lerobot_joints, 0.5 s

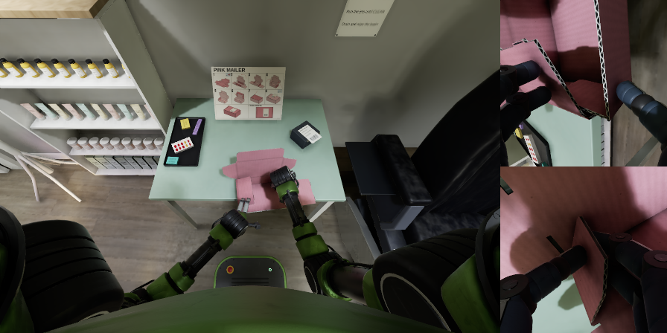R joints -16 -1 89 -27 -86 -54, 503 -137 39, 35 23 -91, 18 94 30, 0, tips 0 -5 143, 12 10 146, -12 7 146. L joints -44 -21 110 -4 -82 31, 371 25 79, 72 -17 -67, -66 15 -74, 60, tips 0 37 145, 12 -44 146, -12 -35 146. Torso joints 747. Base. Head 0 60. Camera 97 0 936, 50 0 -87, 0 -100 0
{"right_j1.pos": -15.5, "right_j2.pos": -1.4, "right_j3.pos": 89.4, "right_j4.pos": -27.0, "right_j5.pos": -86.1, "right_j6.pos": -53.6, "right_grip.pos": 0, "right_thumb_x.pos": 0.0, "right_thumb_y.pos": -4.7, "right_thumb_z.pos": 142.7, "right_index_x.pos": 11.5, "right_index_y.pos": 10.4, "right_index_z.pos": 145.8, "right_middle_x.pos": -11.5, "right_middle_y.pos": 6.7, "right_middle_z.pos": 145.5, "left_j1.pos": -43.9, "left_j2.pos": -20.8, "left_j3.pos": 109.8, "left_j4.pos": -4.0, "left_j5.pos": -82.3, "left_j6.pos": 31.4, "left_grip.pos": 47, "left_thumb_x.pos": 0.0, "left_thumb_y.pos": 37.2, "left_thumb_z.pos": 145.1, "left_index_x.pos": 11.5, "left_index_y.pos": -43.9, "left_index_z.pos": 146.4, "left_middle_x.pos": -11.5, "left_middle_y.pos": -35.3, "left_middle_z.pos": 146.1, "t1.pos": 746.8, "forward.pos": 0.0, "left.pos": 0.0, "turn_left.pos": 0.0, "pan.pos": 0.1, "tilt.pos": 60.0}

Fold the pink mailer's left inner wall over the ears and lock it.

{"right_j1.pos": -15.3, "right_j2.pos": -1.1, "right_j3.pos": 88.4, "right_j4.pos": -26.5, "right_j5.pos": -85.9, "right_j6.pos": -54.0, "right_grip.pos": 0, "right_thumb_x.pos": 0.0, "right_thumb_y.pos": 12.7, "right_thumb_z.pos": 135.0, "right_index_x.pos": 11.5, "right_index_y.pos": -18.5, "right_index_z.pos": 124.9, "right_middle_x.pos": -11.5, "right_middle_y.pos": -18.8, "right_middle_z.pos": 130.0, "left_j1.pos": -37.2, "left_j2.pos": -18.2, "left_j3.pos": 106.9, "left_j4.pos": -1.0, "left_j5.pos": -84.9, "left_j6.pos": 16.1, "left_grip.pos": 34, "left_thumb_x.pos": 0.0, "left_thumb_y.pos": 28.9, "left_thumb_z.pos": 144.9, "left_index_x.pos": 11.5, "left_index_y.pos": -35.5, "left_index_z.pos": 146.5, "left_middle_x.pos": -11.5, "left_middle_y.pos": -26.5, "left_middle_z.pos": 146.2, "t1.pos": 746.4, "forward.pos": 0.0, "left.pos": -0.2, "turn_left.pos": 0.0, "pan.pos": 0.1, "tilt.pos": 60.0}
